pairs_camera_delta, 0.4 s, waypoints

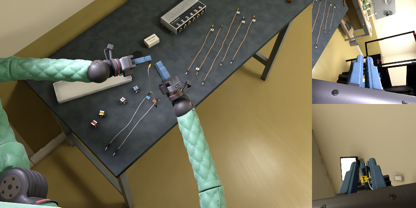R 11 -157 1510, -51 -85 -11, -33 8 94, 22. L -34 -181 1498, 90 -27 34, 33 -8 -94, 6. Camera 1581, -2 -49 -87

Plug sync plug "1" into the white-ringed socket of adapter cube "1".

R: position x=-1 y=+1 z=-2 | L: position x=-1 y=+0 z=-2 grip=-6
